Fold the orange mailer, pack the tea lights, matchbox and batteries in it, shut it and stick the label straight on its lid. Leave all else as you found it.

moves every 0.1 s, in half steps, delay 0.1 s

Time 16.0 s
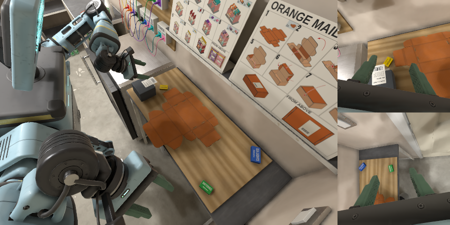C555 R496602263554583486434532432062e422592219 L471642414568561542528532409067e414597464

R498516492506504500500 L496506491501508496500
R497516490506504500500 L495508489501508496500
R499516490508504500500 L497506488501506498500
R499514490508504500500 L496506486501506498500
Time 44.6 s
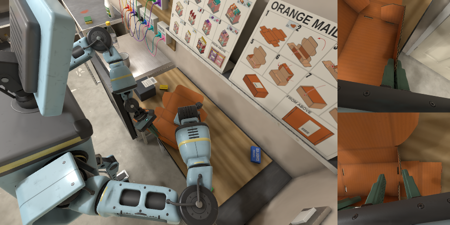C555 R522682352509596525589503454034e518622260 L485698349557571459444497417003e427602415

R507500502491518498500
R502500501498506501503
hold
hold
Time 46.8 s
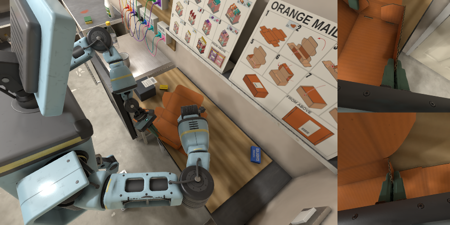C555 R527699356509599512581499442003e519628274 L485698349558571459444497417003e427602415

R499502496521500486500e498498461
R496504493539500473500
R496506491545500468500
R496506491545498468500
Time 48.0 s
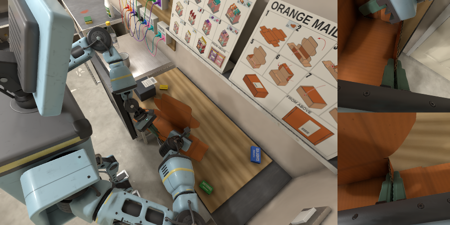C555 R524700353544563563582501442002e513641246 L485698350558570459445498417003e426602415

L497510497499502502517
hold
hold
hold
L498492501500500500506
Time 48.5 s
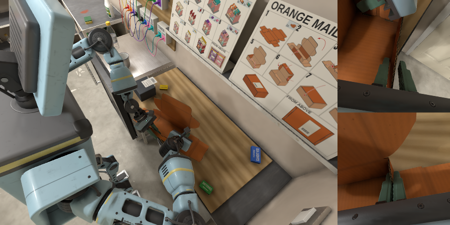C555 R524700353545563563582500442002e513641246 L485700349557571459444497417020e427603415

L486462508
L470434518500500500520
L458432536497498503500
L453450549493498506529
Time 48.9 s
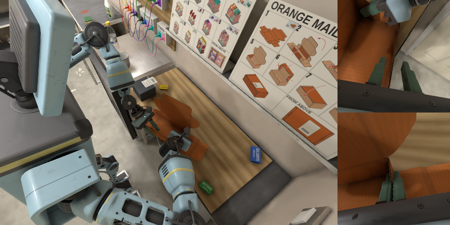C555 R524700353544563564582500442002e513641246 L482694350557571459444497417032e423595417

L450474561492498508500
L449492565490498509533
L445496560491502506500
L443498558495508503527
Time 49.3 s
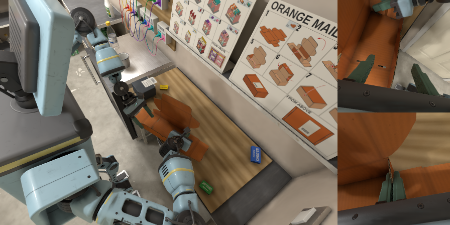C555 R524700353544563564582501443002e513641246 L470684363555571455446489416083e408590430

L454506570501516498500
L466516585507522494500
L475514587512532489500
L478506576515536486500
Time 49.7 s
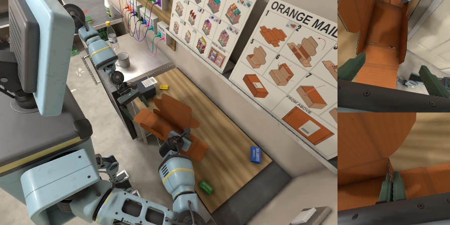C555 R524700353544563564582501443002e513641246 L460685379550570450437490423110e391592442

L487504545510522491500
L498502515
L502500499502500501500
L502500499
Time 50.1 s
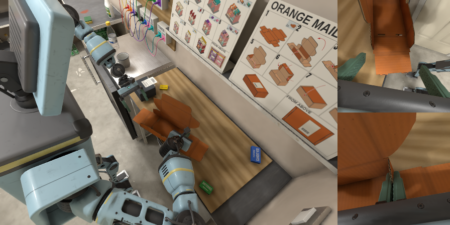C555 R524700353544563564582501443002e513641246 L456686390547570446424500434110e383594446

L502500499500500500500
hold
L504506499
L520532491500506500500e526536504
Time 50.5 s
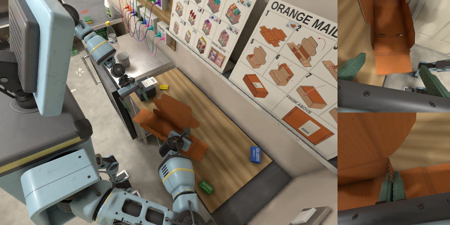C555 R524700353544563564582500443002e513641246 L457686390546571447424500435110e383594446

L540558479500512500500
L558560468500510500500
L562546459
L530524455
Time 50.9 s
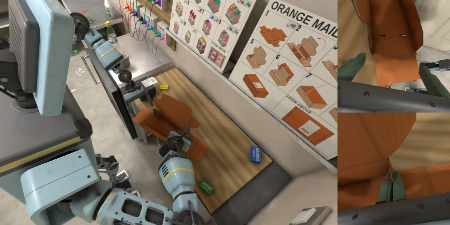C555 R524700353544563564582500443002e513641246 L465696386543571444421500439110e394604445

L491508457
L472500458500496500500
L476500457500490500500
R506510498501504498500 L503500462500468500500
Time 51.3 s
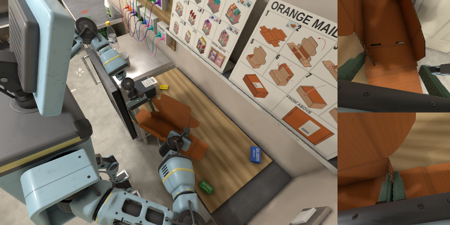C555 R524700353543564564583501444002e513641246 L466699376544571445421500438110e401605441

L526500475500448500488
L532500496500458500500
L526500512500478500478
L524500521499490498500
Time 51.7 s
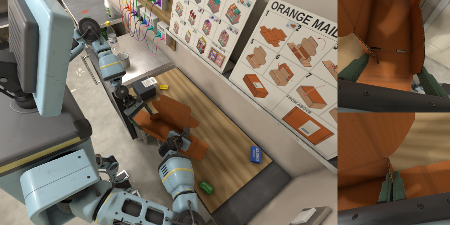C555 R523700353544564564582501443002e513641246 L468699370556571458440500420098e408604436

L522500521499496498490
L518502512500496500480e507496494
L513502501500492500467
L511502493500488500500
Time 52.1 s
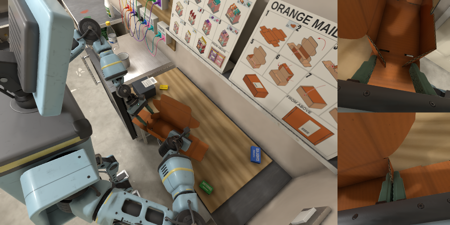C555 R524700353545564563581500442002e513641246 L473699375560571463447500415061e408604436

L512502491500486500483
L525504483500484500500
L535506474500484500500
L542504470500488500500
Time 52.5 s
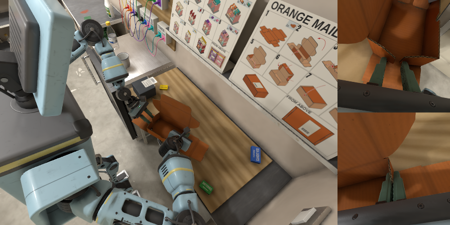C555 R524700353545564563581500442002e513641246 L476700372564571469456500410030e413604432

L542502472500492500516
L536500480
L528500487500498500534e517498479
L517500494e511498487
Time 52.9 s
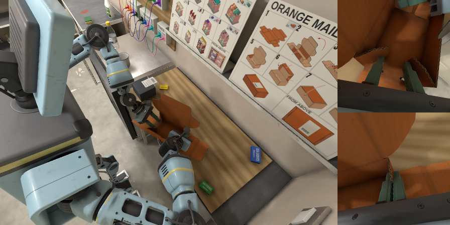C555 R524700353545564563581500442002e513641246 L484700367565571474462500407045e420604425

L510500497499500498521e505500495
hold
hold
hold
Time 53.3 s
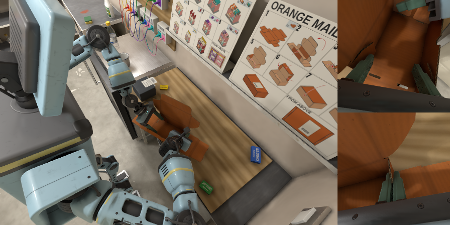C555 R524700353545564563581500442002e513641246 L486700365566571473462500407079e422604423

hold
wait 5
L503500503500500500490
L504500501500500500490
L505500497500500500465
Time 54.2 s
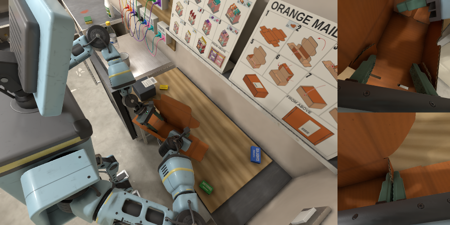C555 R524700353545564563581500442002e513641246 L486700366566571473462500407069e422604423

L510494489
L514486484500500500464
L510466481500502500500
L498444486498504501487
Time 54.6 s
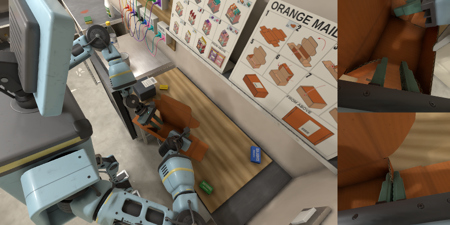C555 R524700353545564563581500442002e513641246 L488698363566570473462500407026e423603421

L475430508490500503500
L453432533481490505497e433456553
L443464552467468507500e422502580
L441502561457448509500e419556595
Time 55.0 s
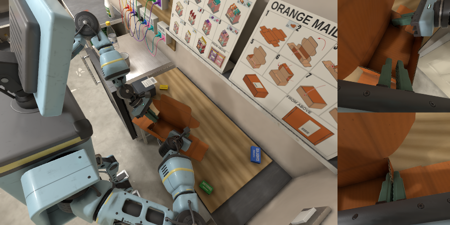C555 R524700353544564563582500442002e513641246 L481683366566569469467490406010e415592425

L443518567452438513500e415580593
L442520565452436513497e409582579
L442518565453436510500e402580567
L442518565453438510495
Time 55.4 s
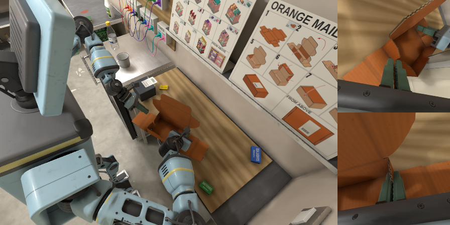C555 R524700353544564563582501442002e513641246 L470686379572566476508458409004e396606445

L444520562454440512500e391582541
L447518559455442512500e395570527
L457514548463450510500e415552514
L468510537472462505500e431542506
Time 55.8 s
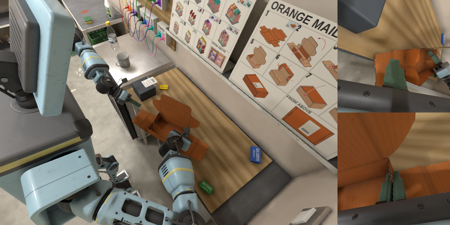C555 R524700353544564563582501442002e513641246 L456690394575566489552432448000e372623454

L483508521486480504500e459528502
L496504507496494501500e488510501
hold
hold
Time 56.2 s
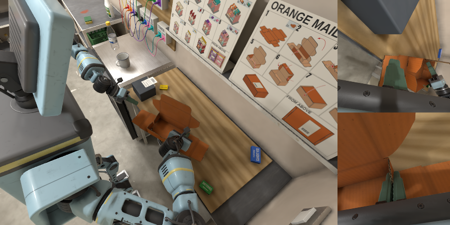C555 R524700353544564563582501442002e513641246 L452691398574566493560429462000e362629455

hold
hold
hold
L502500501
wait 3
R504508499505500503500 L496526493500496500500
R506508498508500508500 L491548488500492500500
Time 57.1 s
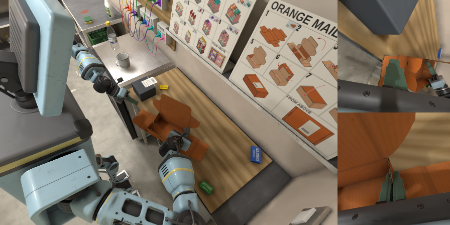C555 R524700353544564563582501442002e513641246 L453691398575566493559429462000e363629455

R506508498511502512500 L498548486500494500500
R506508498511502512500 L512534489
L529518484e544514493
R504508499504500501500e499500498 L540504477500498500510e558504491
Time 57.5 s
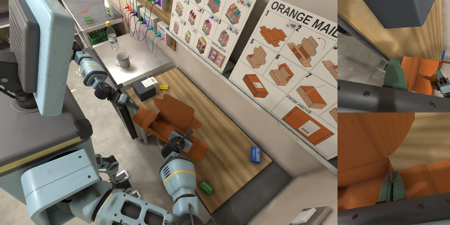C555 R524700353539564567581510443002e512641243 L453700396575566496561429464000e366638454

L531486484507494502500
L514468492512492505521
R499510502501500496500 L507460494519490508500
R499510504498500492500 L507460494522486507505
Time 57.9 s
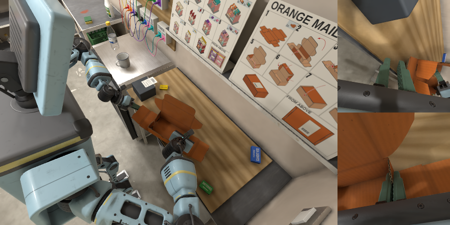C555 R525700352539564566581510442002e512640243 L458697393574568502563432463023e377636452

R499510502497502490500 L518460489519484493500
R499510502497502490500 L529462484513484480512
R499510502496502491500 L536468478510482477500e554546469
R501510502498502492500 L539474475509482477516e552560462
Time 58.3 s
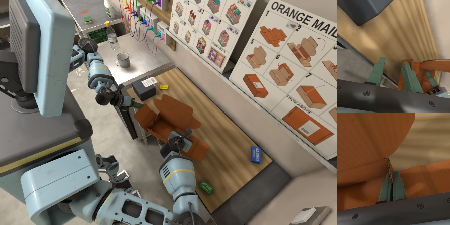C555 R524700353542564564582504443002e513640245 L462689390575563519565434462040e390637448

L541486475509480479500e550568454
L541494475509480479514e546570447
L541502475509486485500e537562451
L540506477507492494500e528550458
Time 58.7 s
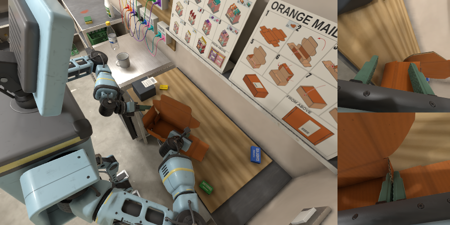C555 R524700353544564563582501442002e513640246 L469685386580550533560427466063e401651438

L540510477
L540512477502500499490
L536512480
R501510502501500498500 L528512482498500501486
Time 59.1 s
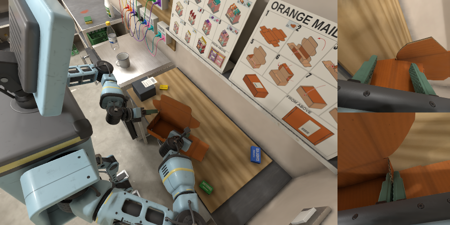C555 R524700353544564563582501442002e513641246 L479686380580544540558426466060e407659429

L520500489494502493500
L509492496493502489488
L501492502499500498500
L502492499507502511500
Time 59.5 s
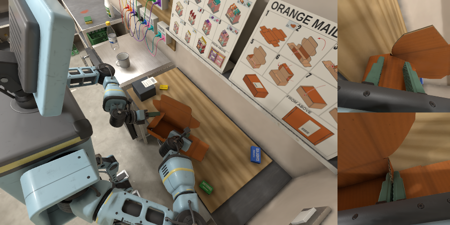C555 R524700353544564563582501442002e513641246 L483687378582542539555423468034e408660427

L504500499516502529500
L504510499523500541497
L504516499526500545500
L504518499526500545497
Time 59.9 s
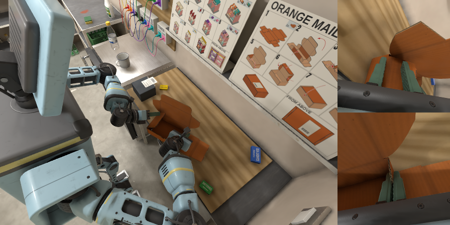C555 R524700353545564563582500442002e513641246 L483686378576550542565434462031e413657424

L504522499524500543500e540480465
L502528499523500541500e538482463
L506536498525500541500e536490456
L509540496526500543505e536494447
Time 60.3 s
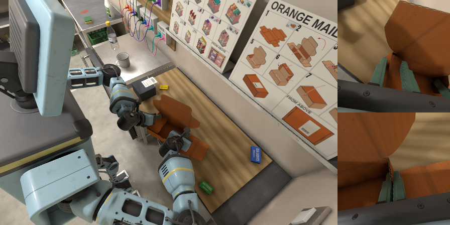C555 R524700353545564563581500442002e513641246 L484690377557563553581467452028e422653416

L504532499524500545500e534486450
L499520504521500542497e533468460
L494506508515498525494e524466479
L497502505504500507492e510478497
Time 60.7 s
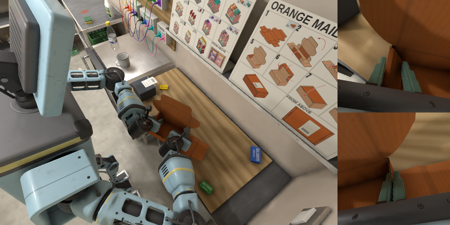C555 R524700353545564563581500442002e513641246 L484697377533566567586509450028e430649406

L498502507498500501500e502484506
L496500507497498497490e499486511
L496502507497496495490e499488511
L496502507497498495490
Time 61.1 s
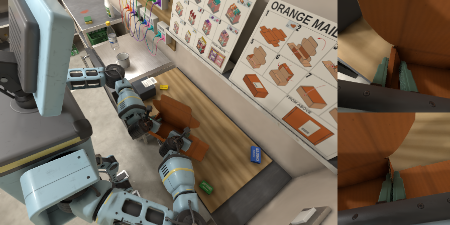C555 R524700353544564563582500442002e513641246 L484697377533566567586509449022e431645407

L498502507497498497500e498488509
L498502507495496497493e502482506
L499504504497498495500
L503508503497498497500e504490501
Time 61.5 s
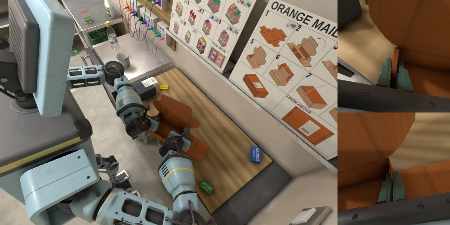C555 R524700353544564563582500442002e513641246 L483697378537567565586502449009e431642409

L503512503e505488497
L503516503e505492495
L503520503e503500495
L503524503
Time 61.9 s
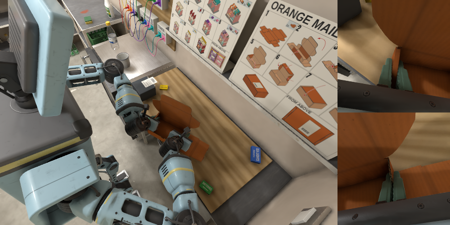C555 R524700353545564563582500442002e513641246 L483697378538567564586500449010e431639409

L503522503
hold
hold
hold
Re493518496
